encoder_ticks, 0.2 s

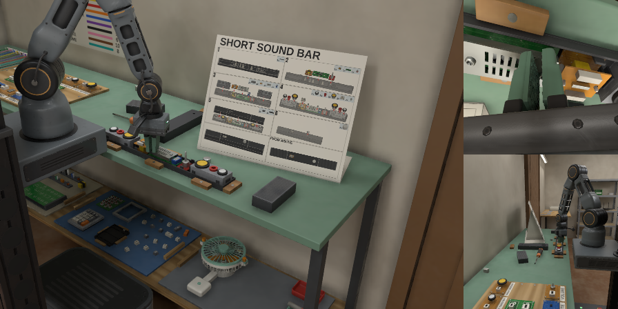R joints 46 23 139 1 18 106, 264 -209 42, 0 0 -100, -46 89 0, 8. Torso joints 483. Base. Camera -635 -1152 695, 72 52 -46, 60 -80 4
2569,2313,3633,2059,2248,3254,8,483,0,0,2048

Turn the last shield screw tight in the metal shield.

2566,2310,3639,2052,2246,3493,6,483,0,0,2048
